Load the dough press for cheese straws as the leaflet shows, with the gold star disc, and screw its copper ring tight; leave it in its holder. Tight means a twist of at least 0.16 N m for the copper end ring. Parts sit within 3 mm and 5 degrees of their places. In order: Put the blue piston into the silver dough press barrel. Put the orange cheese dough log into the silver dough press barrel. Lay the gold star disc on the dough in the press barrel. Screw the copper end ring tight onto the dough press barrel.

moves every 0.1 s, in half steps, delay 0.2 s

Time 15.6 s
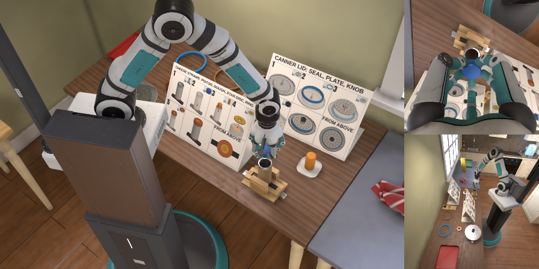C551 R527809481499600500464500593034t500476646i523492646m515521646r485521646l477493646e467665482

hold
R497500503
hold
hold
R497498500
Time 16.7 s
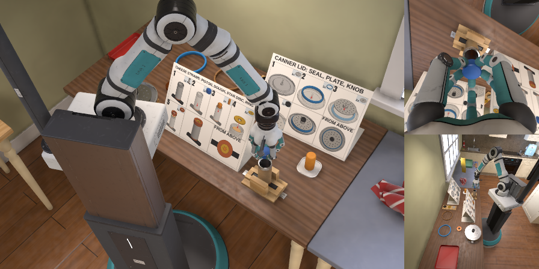C551 R527813482499600500464500593034t500476646i523493646m515521646r486521646l477493646e469666482

R498542501
R497534500
R497528500
R497518500
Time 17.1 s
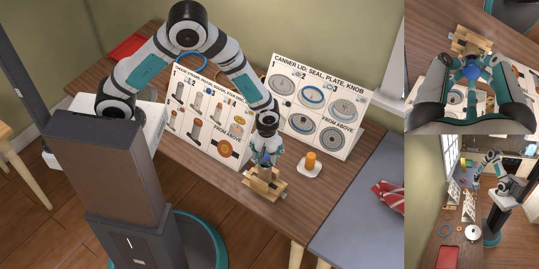C551 R527822482499600500464500593034t500476646i523493646m515521646r486521646l477493646e475671482

hold
hold
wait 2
Rt500508497i488506494m492489494r509490494l512505494
Rt500503499i496502498m497496498r503496498l504502498
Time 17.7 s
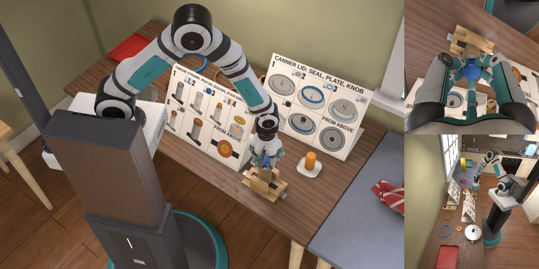C551 R527826482500600500464500593034t500476646i524493646m515521646r485521646l477493646e478674482

Rt500499500i501500500m500501500r500501500l499500500
hold
Rm500501500r500501500
Rt500499500i501500500l499500500
Rt500497500i502499500m502502500r498502500l497499500
Rt500494500i505498500m503504500r497504500l495498500
Rm503503500
